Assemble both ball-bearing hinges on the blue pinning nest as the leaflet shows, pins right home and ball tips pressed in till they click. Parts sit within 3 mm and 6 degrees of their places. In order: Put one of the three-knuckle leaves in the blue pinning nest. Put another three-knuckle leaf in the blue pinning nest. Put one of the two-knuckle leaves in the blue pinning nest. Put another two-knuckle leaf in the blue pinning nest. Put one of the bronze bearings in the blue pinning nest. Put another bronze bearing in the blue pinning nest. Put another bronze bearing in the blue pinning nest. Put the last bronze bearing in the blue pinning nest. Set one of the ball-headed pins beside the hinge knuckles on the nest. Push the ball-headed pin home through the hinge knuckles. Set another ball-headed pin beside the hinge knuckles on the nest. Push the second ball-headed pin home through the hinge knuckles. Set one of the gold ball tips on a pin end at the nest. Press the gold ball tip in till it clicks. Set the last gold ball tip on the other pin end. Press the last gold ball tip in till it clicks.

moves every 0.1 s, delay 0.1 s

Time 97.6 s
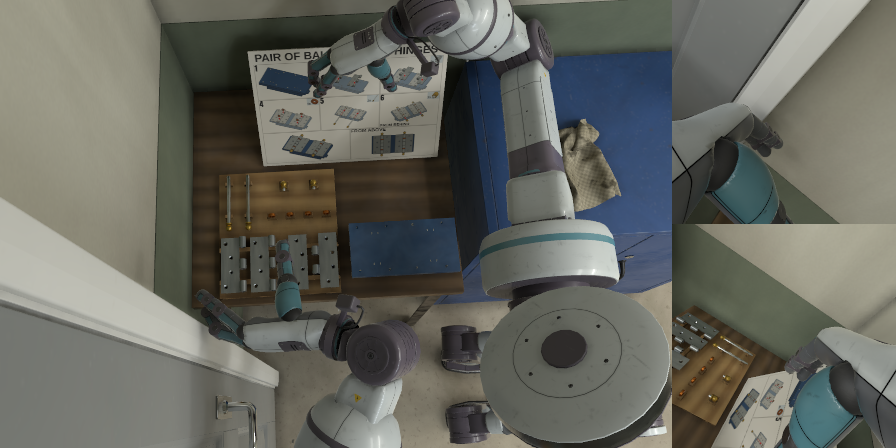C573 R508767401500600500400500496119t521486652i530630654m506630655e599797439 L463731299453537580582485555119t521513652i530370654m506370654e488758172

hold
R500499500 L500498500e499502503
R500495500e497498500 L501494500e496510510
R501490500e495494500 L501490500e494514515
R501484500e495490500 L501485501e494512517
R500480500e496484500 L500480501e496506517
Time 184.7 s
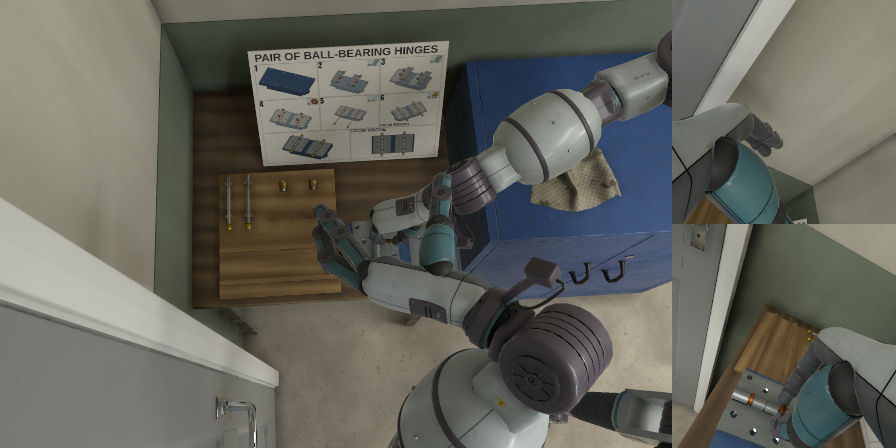C573 R526816337495599489400495502002t522542653i524574654m509556579e657741398 L512669307481536591595485526119t521514652i530370654m506370654e522746216

R548502484499501498500
R541505487
R526511492
R512514496
R502511499
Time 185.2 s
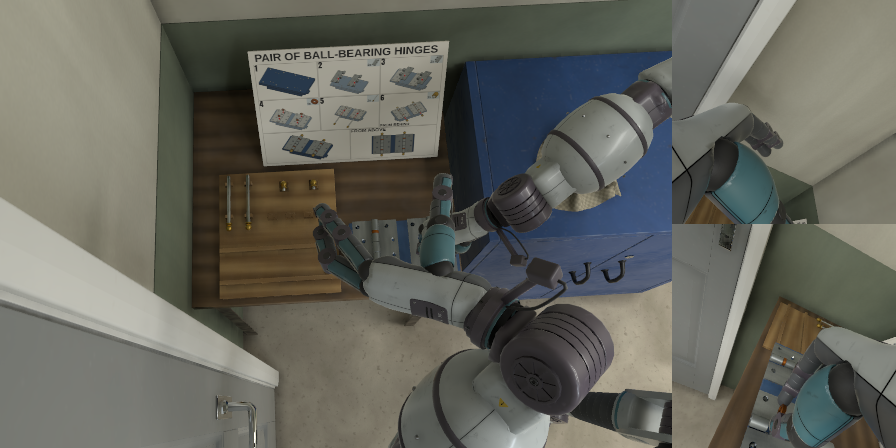C573 R552818330496599489400496503002t522542653i524574654m509556579e672734399 L512669307481536591596485526119t521514652i530370654m506370654e522746216

hold
hold
Rt500506498i501495499
R501500500
R500503501
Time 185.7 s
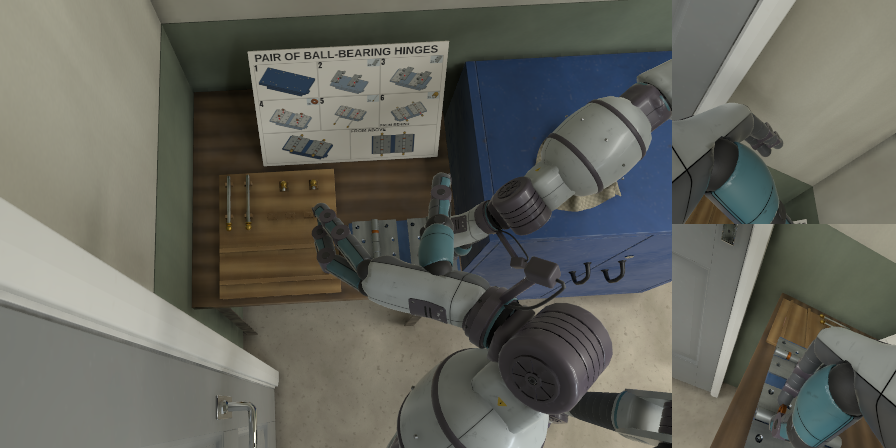C573 R552821329496599489400497503002t522542653i524574654m509556579e672735399 L512669307481536591595485526119t521514652i530370654m506370654e522746217

R500506502
R500508501
R500507500
R500506500
R500506500
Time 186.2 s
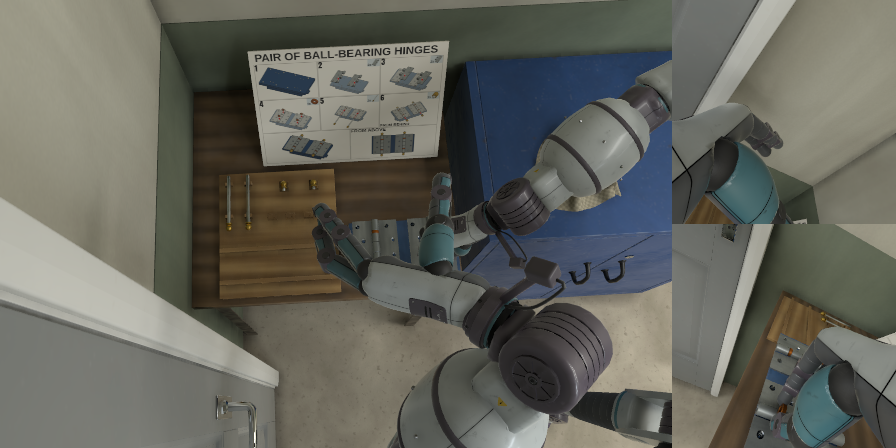C573 R552824330496599489400497503002t522543652i524575655m509556580e671736398 L512669307481537591595485526119t521514652i530370654m506370654e522746216

hold
hold
R500500500
hold
Rt500504500i500496499
Rt500501500i500499500
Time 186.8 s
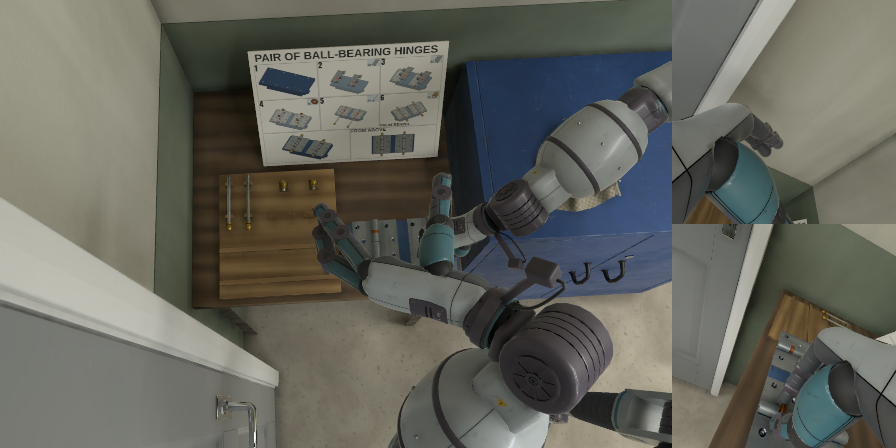C573 R552825330496599489400497503002t522543652i524575655m509556580e671737398 L512669307481536591595485526119t521514652i530370654m506370654e522746216

Rt500500499i500501500
Rt500499500
Rt500499500i500501500
Rt500499500i500501500
Rt501498500i500503500
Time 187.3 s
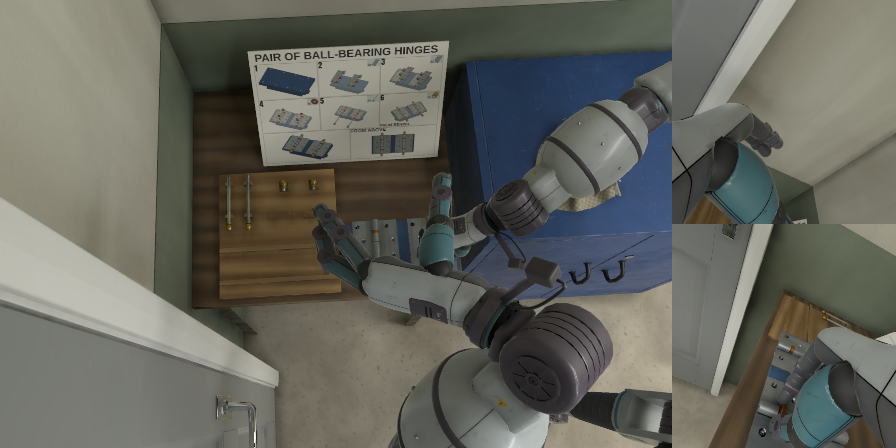C573 R552825330496599489400497503005t521541653i524577655m509556580e671737398 L512669307481536591595485526119t521514652i530370654m506370654e522746216

hold
Rt500497500m500500502
Ri499501500m500500507
Rt499498500m500500507
hold
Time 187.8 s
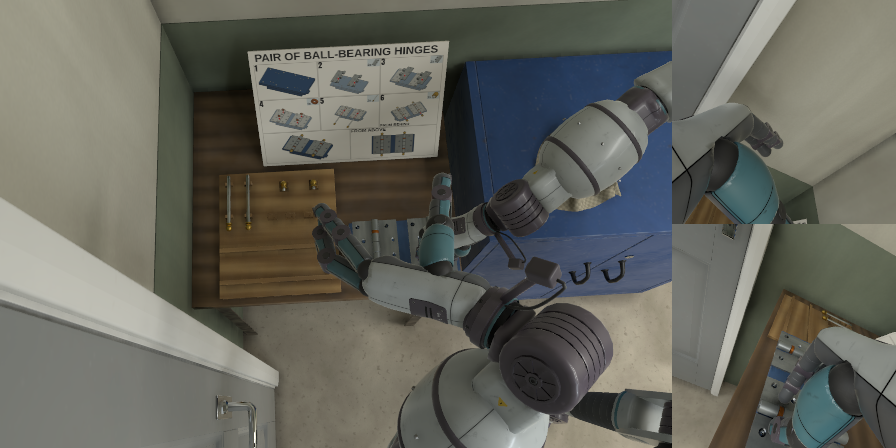C573 R552825330496599489400497503009t522538653i524579655m509555584e671737398 L512669307481536591595485526119t521514652i530370654m506370654e522746216

Rt500499501m500498506
hold
Rt500499500m500499505
R500499500
R500494500
